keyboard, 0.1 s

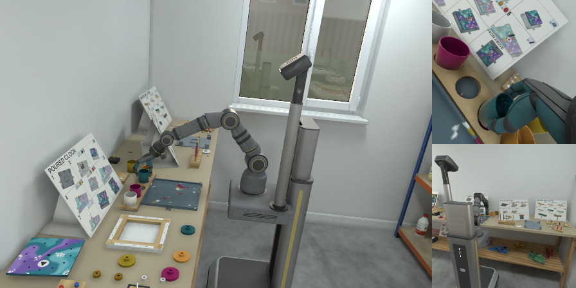R -290 751 1553, 0 100 0, -100 0 -10, 45, tips 13 9 105, 17 67 105, 3 67 105. Base. Camera 1625, 3 34 94, 100 -9 0

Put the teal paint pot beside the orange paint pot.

> f2 x14
